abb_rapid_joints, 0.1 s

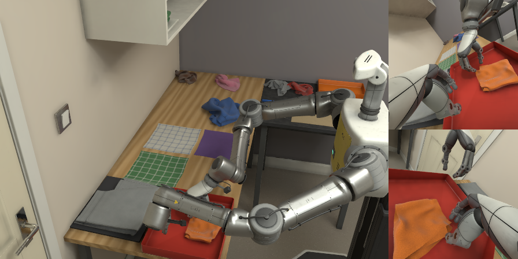R joints 79 19 -91 88 39 -60 83, 667 140 46, 1 1 -100, 93 37 1, 34, tips 14 25 134, 25 75 135, 6 76 135, -12 76 131. L joints 63 46 -45 54 113 -76 -70, 763 284 107, 3 -18 -98, -16 97 -18, 35, tips 14 -25 134, 25 -76 135, 7 -76 135, -11 -77 131. Torso joints 681. Base. Camera 499 1327 1195, 13 -84 -53, -99 -15 0
T_ROB_R: MoveAbsJ [78.6,18.8,-91.4,88.3,39.2,-59.6,82.7], vmax, fine, tool0;
T_ROB_R: g_MoveTo 34.1;
T_ROB_R: Set_thumb [14.5,25.4,133.9];
T_ROB_R: Set_index [24.8,75.5,135.3];
T_ROB_R: Set_middle [6.3,75.9,135.2];
T_ROB_R: Set_ring [-11.6,75.8,131.0];
T_ROB_L: MoveAbsJ [63.1,46.3,-44.6,54.2,112.8,-76.2,-69.5], vmax, fine, tool0;
T_ROB_L: g_MoveTo 34.7;
T_ROB_L: Set_thumb [14.4,-25.1,133.9];
T_ROB_L: Set_index [25.2,-76.1,135.4];
T_ROB_L: Set_middle [6.5,-75.9,135.1];
T_ROB_L: Set_ring [-11.5,-76.5,131.4];
Set_torso [681.3];
Set_base [0.0,0.0,0.0];

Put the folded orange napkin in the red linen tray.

T_ROB_R: MoveAbsJ [78.5,18.5,-91.4,88.0,39.2,-59.9,83.0], vmax, fine, tool0;
T_ROB_R: g_MoveTo 34.5;
T_ROB_R: Set_thumb [14.2,24.9,133.8];
T_ROB_R: Set_middle [6.3,75.8,135.2];
T_ROB_L: g_MoveTo 35.2;
T_ROB_L: Set_thumb [14.0,-24.1,134.7];
T_ROB_L: Set_index [25.3,-76.3,135.4];
T_ROB_L: Set_middle [6.6,-75.7,135.0];
T_ROB_L: Set_ring [-11.4,-76.2,131.3];
Set_base [0.0,0.2,0.0];
